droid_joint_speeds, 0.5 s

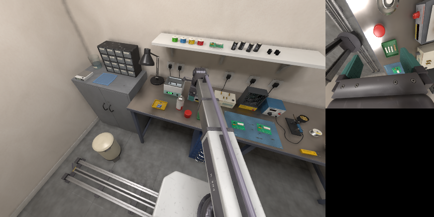R joints -16 140 138 0 -90 -65, 702 184 255, 0 0 -100, 99 -17 0, 94. Torso joints 818. Base. Camera 28 195 844, 61 21 -76, 32 -95 0

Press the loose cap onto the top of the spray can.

[0.00, 0.000, 0.000, 0.00, 0.00, 0.00, 0.00, -0.100, 0.000, 0.000, 0.000]
